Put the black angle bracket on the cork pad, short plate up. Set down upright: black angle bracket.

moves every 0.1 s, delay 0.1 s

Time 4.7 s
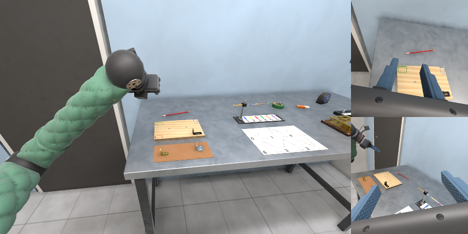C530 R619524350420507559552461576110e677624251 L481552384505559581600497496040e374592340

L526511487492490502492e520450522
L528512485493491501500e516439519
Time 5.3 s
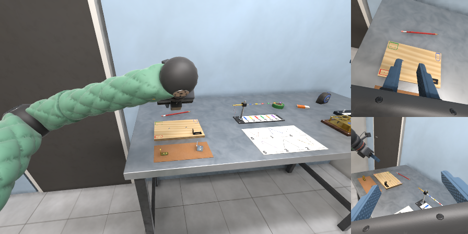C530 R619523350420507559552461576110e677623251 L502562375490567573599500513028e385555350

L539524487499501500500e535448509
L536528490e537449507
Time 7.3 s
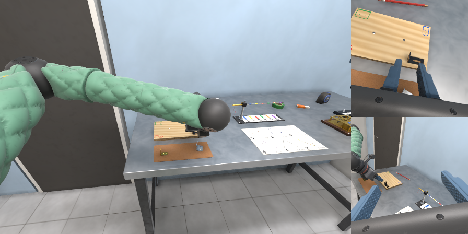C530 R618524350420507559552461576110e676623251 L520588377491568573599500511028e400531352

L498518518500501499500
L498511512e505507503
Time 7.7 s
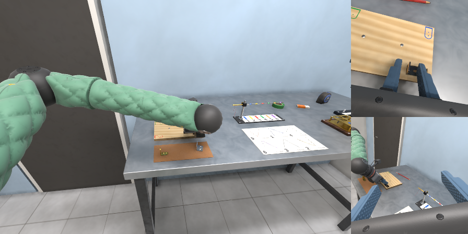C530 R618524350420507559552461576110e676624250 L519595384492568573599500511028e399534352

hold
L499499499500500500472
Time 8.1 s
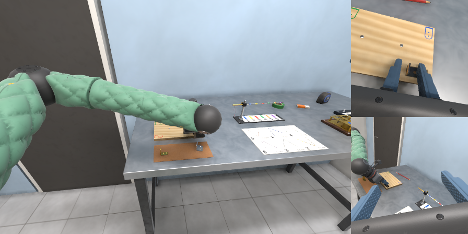C530 R618524350420507559552461576110e677623251 L519595384492568573599500511028e399534352

hold
hold
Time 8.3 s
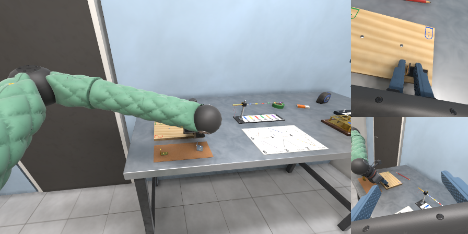C530 R618524350420507559552461576110e677623251 L519595384492568573599500511002e399534352

hold
hold
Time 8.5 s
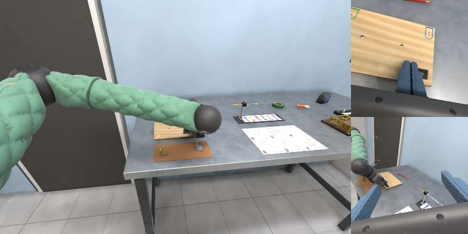C530 R618524350420507559552461576110e677623251 L519595384492568572599500511001e399534352

hold
L500493499
L499487498
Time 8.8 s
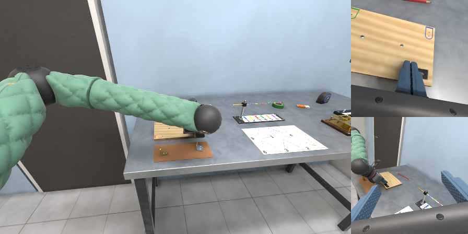C530 R618524350420507559552461576110e677623251 L519594384492568572599500511001e399533352

L497481495
L493478490
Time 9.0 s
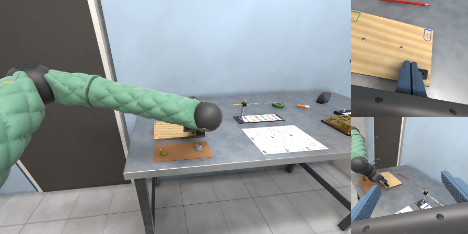C530 R618524350420507559552461576110e676623250 L519590384492568573599500511001e398532351

L487479479
L481483469e491490495
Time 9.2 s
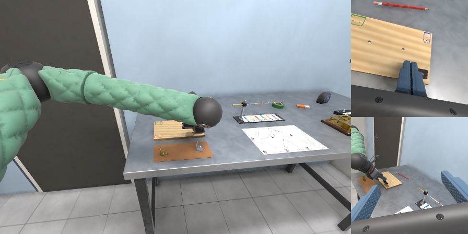C530 R618524350420507559552461576110e676623251 L517586380493568573599500510001e396529350

L477491463e489491494
L476498461
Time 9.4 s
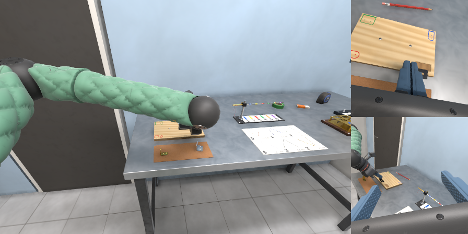C530 R618524350420507559552461576110e676624251 L512584372493568573599499510001e392527348

L478508464
L481514469
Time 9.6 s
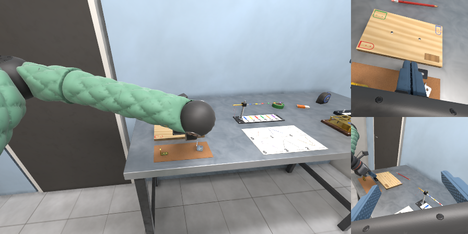C530 R618524350420507559552461576110e677624251 L508585365493568573599499510001e388528347

L486519478
L493517488e507507504
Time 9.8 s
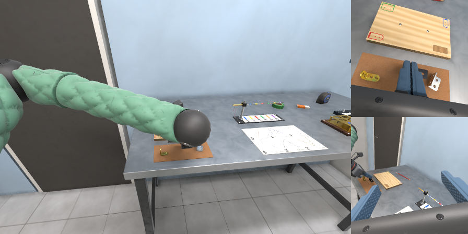C530 R618524350420507559552461576110e677624251 L505589360493568573599499510001e387530347

L497511495e508504504
hold
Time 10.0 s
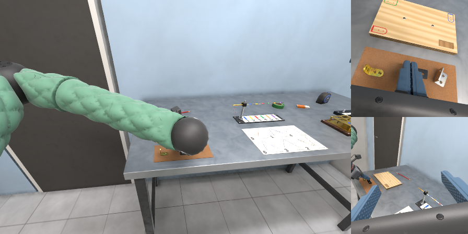C530 R618524350420507559552461576110e677624251 L504592359493568573599500511001e387531347

hold
hold
L499507499
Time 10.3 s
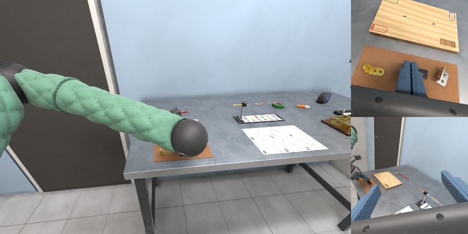C530 R618524350420507559552461576110e677624251 L504592359492568573599500511001e387531347

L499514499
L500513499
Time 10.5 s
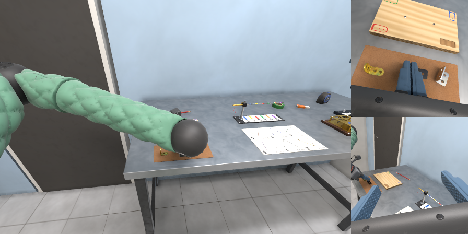C530 R618524350420507559552461576110e677624251 L504594359492568572599500511001e387533348

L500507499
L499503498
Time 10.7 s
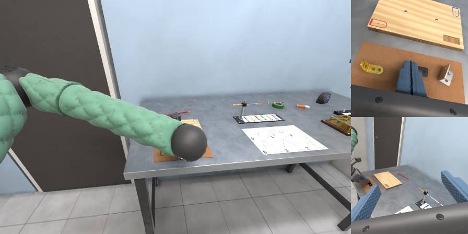C530 R618524350420507559552461576110e677624251 L504596359492568572599500511001e388534348

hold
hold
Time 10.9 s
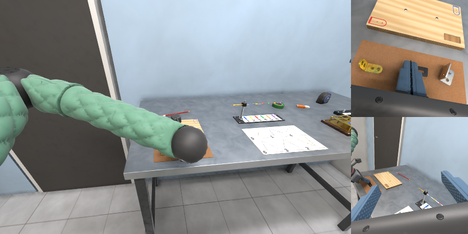C530 R618524350420507559552461576110e677624251 L504597359492568573599500511001e388534348

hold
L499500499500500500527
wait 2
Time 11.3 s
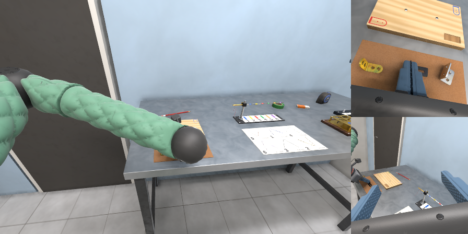C530 R618524350420507559552461576110e677624251 L504597359492568573599500511001e388534348

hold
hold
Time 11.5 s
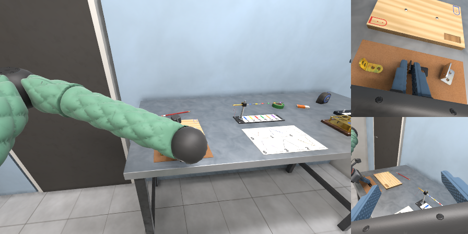C530 R618524350420507559552461576110e677624251 L504597359492568573599500511028e388534348

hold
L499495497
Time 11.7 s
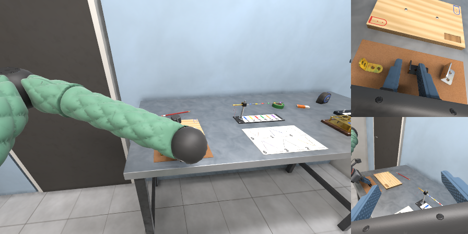C530 R618524350420507559552461576110e677624251 L504597359492568573599500511028e388534348

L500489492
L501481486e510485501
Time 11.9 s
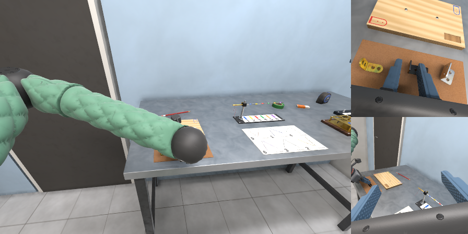C530 R618524350420507559552461576110e677624251 L504596358492568573599500511028e388533348

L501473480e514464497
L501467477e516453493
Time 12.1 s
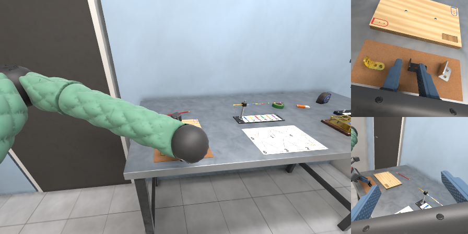C530 R618524350420507559552461576110e677624250 L505592355493568573599500510028e389527347

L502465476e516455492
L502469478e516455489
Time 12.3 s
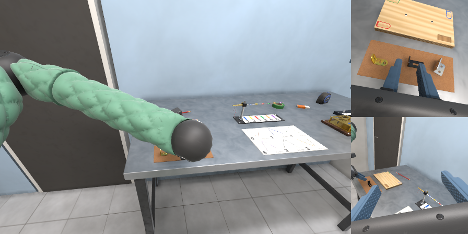C530 R618524350420507559552461576110e676624251 L505585350493568573599500510028e391517345

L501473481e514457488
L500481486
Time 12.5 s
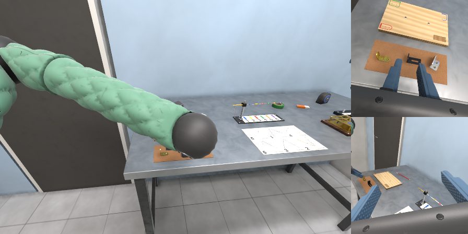C530 R618524350420507559552461576110e676624251 L506578346493568573599500510028e393507342

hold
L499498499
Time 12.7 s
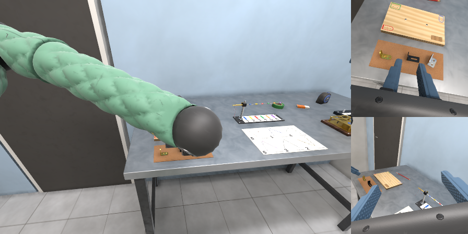C530 R618524350420507559552461576110e676624251 L506575343493568573599500510028e393505341

hold
hold
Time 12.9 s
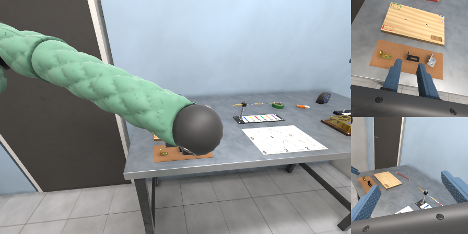C530 R618524350420507559552461576110e677624251 L506575343493568573599500511028e393505341

hold
hold
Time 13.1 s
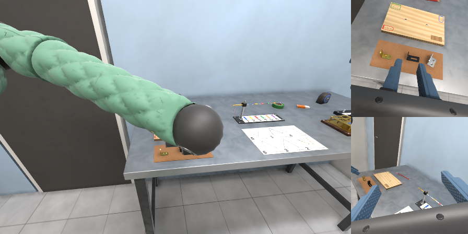C530 R618524350420507559552461576110e676624251 L506575343492568573599500511028e393505341

hold
hold
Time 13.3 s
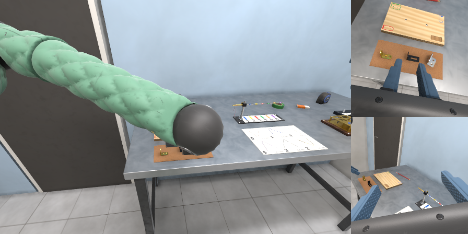C530 R618524350420507559552461576110e676624251 L506575343492568573599500511028e393505341

hold
hold
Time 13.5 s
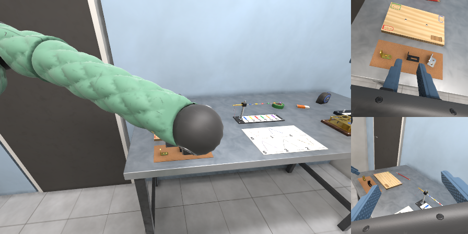C530 R618524350420507559552461576110e676624251 L506575343492568573599500511028e393505341

hold
hold
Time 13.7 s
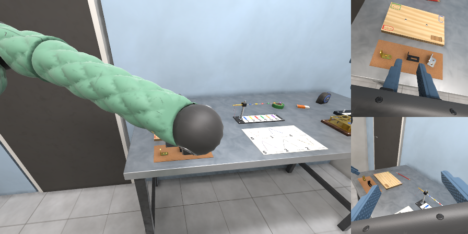C530 R618524350420507559552461576110e676624251 L506575343492568573599500511028e393505341

done
